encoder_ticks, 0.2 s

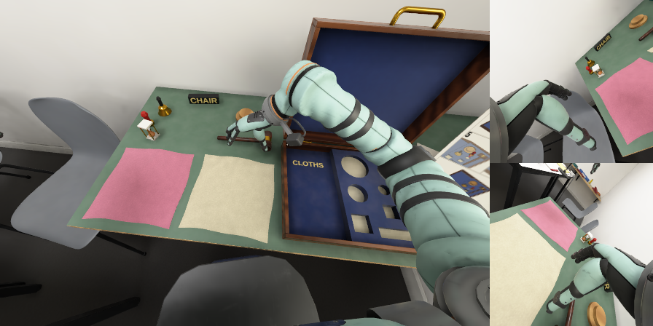R joints 65 47 -33 118 104 -96 31, 469 -61 138, 0 0 -100, 34 94 0, 81, tips 13 -10 103, 18 88 104, 3 89 105. L joints -24 88 65 127 118 -94 58, 398 405 255, 1 -1 -100, -100 3 -1, 81, tips 13 10 103, 18 -88 104, 3 -89 105. Torso joints 153. Base. Head -7 44. Camera 200 -10 488, 52 -9 -85, -12 -99 3
2783,2577,1669,3395,3237,955,2399,81,13,-10,103,18,88,104,3,89,105,1779,3046,2786,3491,3392,977,2710,81,13,10,103,18,-88,104,3,-89,105,153,0,0,2048,1966,2550

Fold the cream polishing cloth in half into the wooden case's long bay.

2778,2572,1665,3393,3227,958,2395,77,13,-5,104,18,84,105,3,85,105,1789,2910,2773,3553,3402,996,2572,77,13,5,104,18,-84,105,3,-85,105,152,0,0,2048,1966,2549
